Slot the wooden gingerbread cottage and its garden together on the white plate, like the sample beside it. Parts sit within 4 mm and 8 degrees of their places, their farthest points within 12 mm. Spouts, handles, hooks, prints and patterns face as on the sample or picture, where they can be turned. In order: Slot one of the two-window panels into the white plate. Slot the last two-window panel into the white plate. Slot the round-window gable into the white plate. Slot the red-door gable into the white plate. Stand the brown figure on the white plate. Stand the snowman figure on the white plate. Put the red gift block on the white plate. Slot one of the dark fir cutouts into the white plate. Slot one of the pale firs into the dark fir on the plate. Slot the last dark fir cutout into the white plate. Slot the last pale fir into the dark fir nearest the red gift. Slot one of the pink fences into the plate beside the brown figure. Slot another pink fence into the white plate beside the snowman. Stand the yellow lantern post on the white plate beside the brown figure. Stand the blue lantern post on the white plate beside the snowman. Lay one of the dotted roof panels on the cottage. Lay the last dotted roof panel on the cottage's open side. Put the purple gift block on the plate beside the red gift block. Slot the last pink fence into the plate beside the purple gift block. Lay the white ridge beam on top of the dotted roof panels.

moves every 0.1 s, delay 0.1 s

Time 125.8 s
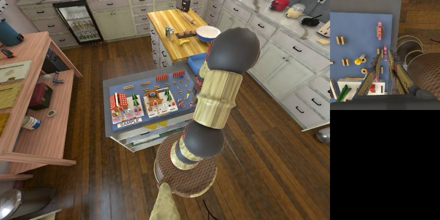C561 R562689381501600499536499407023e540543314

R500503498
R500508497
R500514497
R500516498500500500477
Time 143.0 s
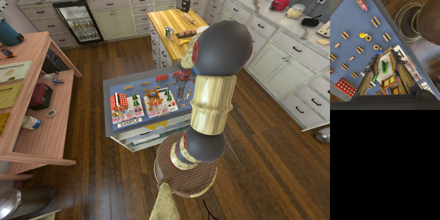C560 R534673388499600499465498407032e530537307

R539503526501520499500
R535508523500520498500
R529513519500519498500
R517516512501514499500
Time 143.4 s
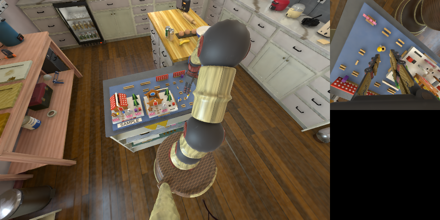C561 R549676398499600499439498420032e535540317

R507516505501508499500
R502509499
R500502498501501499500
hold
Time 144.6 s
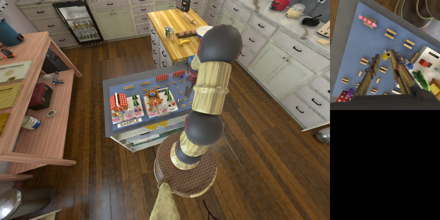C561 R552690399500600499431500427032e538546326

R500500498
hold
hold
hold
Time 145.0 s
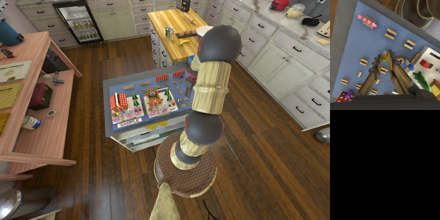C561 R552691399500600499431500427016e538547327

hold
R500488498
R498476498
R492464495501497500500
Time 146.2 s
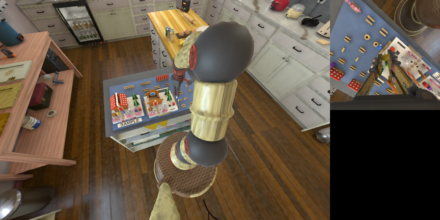C560 R522669385504600504449506414015e527535301

R449500473501491500500
R449503473501491500500
R450506474501491501500
R451510474502490501500
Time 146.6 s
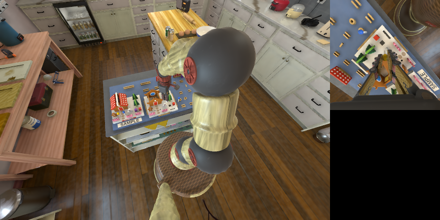C560 R501670375505600508461509409015e523534293

R453515475501490501500
R461521479501491501500
R471526485501492501500
R484525492501495501500
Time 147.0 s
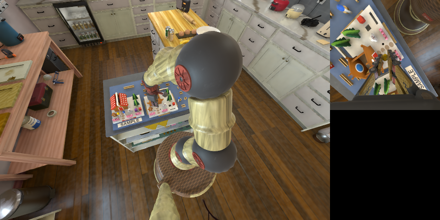C560 R483677366505599511473512404015e519535293

R495519497
R500510500500499501500
hold
hold
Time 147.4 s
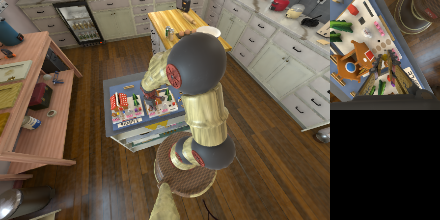C560 R480684364504599512477512404015e516537297

hold
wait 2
R502499500
hold
R502498500
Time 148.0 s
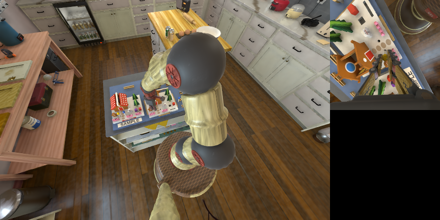C560 R480684365504599512477512403015e515537297

hold
hold
R501502499
R501505499
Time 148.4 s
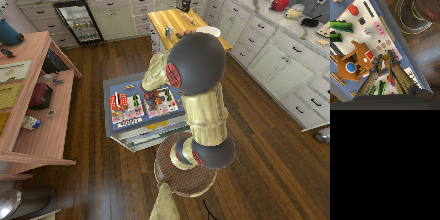C560 R481684365504599512477512404015e516537297

R501505500
R501502500
R501500498
R501500497
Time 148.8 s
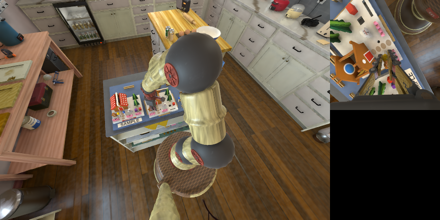C560 R481686365504599512477512403015e515538299

hold
R501500498
R502501500496500500500
R502502503493500501500
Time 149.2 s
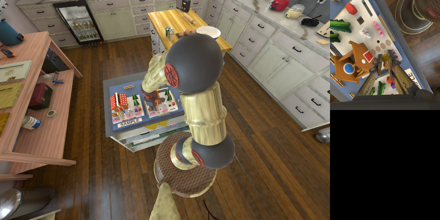C560 R480686364504599512477513404015e515538298

R503505505490500502500
R503507506490500503500
R502506504494500502500
R502504501
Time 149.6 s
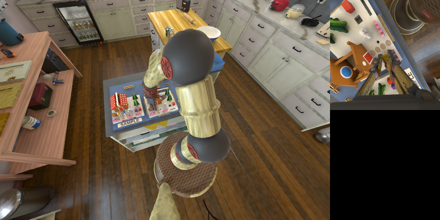C560 R481688366501600500477500403015e513540306

hold
R501503499
hold
hold
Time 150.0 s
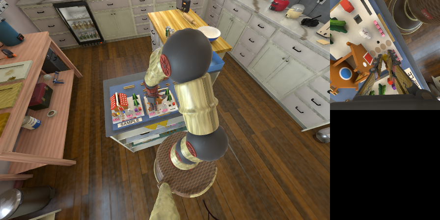C560 R481689367500600499477499403015e512540308

R501501499500500500513
R501499499
hold
hold
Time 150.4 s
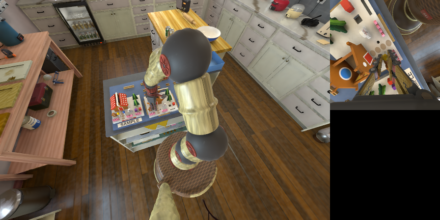C560 R481689367501600498477499403015e512540307

hold
hold
hold
hold
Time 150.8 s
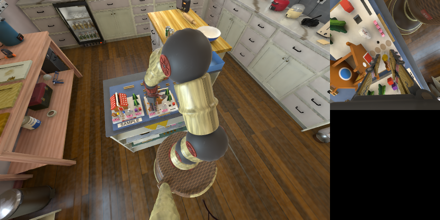C560 R481689366501600498477499403028e513540307

R501488500
R502478500500501500500
R509469504500506500500
R518468507500511500504
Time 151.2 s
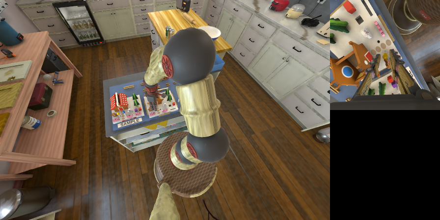C561 R481685367501600499476499403028e514538304

R530472515500515500500
R541480521500517500500
R547487525500518500500
R549491526500519500500
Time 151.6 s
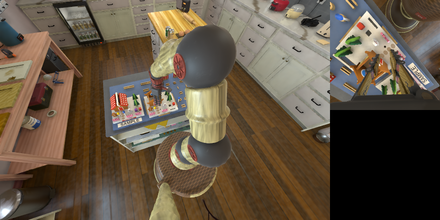C560 R492674372500600499458499409032e520535300

R550496525500519499500
R550499525501518498500
R549503525501518498500
R548507524501519499500
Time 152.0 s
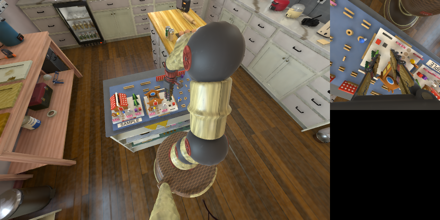C560 R513672383499600499435498424032e525536303

R542513521501518499500
R533517516501516499500
R519518508500511499500
R507516503501506499500
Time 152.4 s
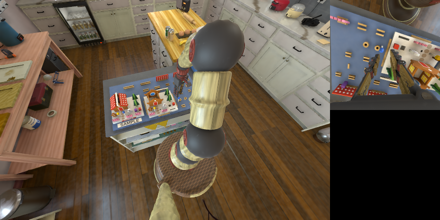C561 R530677391499600499418498443032e529539312

R501509499
R500503498
R500499498500500499500
R500499499
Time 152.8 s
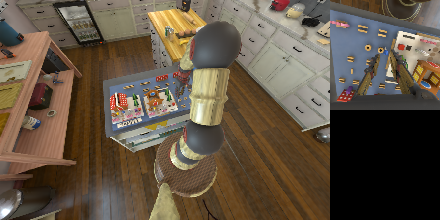C561 R532681392499600500415499448032e530540315

hold
hold
hold
R499498497
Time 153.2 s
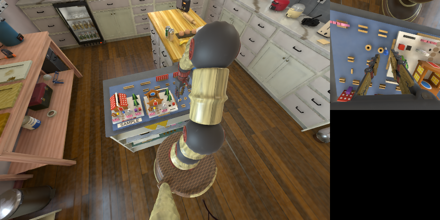C561 R532682392500600499415500448032e530541316

R499498497
hold
hold
R500503497
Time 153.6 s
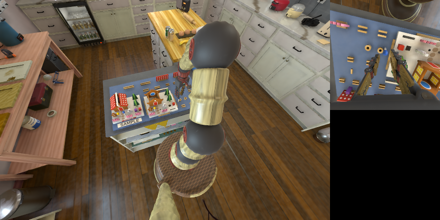C561 R532682392500600499415500448032e530541316

R500508496
R500514496
R500517498500500500468
R499515499
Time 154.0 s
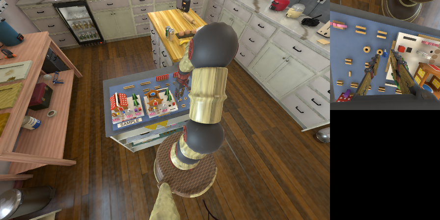C561 R532686391500600499415500448032e530542318

R499510499
R500504498501500500500
hold
hold
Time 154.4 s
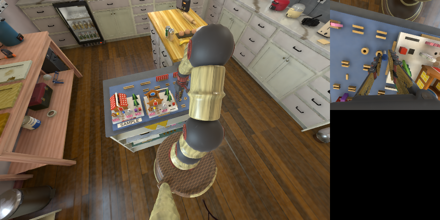C561 R531691391500600499415500448016e530544320

hold
hold
hold
hold
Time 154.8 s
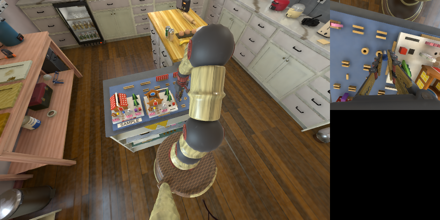C561 R531691391500600500415500448015e530544320

R500490499
R499479498500499500500
R494467495500495499500
R488461491501490499500
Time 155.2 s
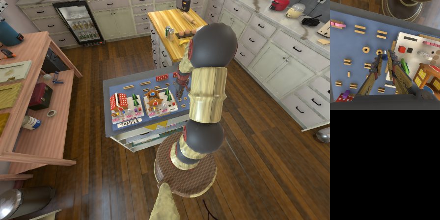C561 R531685391500600500415500447015e530542318

R479462486501486498500
R472468481501484498500
R466476479501483498500
R464483477501483499500
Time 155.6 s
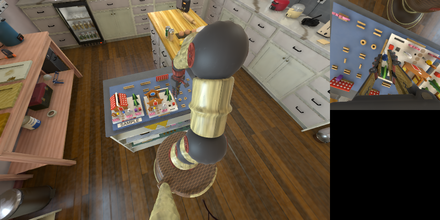C560 R522671385503600502428504431015e527536304

R464489476501483499500
R464494476501483499500
R464499477502482499500
R464505478502482500500
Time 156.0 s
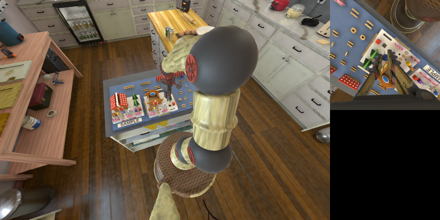C560 R506667376506600506448508415015e524533294

R466512479502483500500
R471519481501483500500
R480526487501486500500
R489531492501490500500
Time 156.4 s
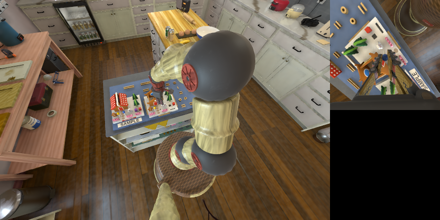C560 R493673369505599510471511405015e522534291

R496527496
R500519499500498501500
R501509499
R501502499
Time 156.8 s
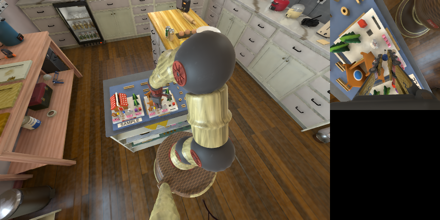C560 R491684367504599511477511403015e519536297

hold
hold
hold
hold
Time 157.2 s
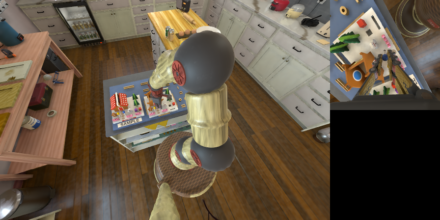C560 R491684367504599511477511403015e519537297

R502499500
R502499501
hold
hold
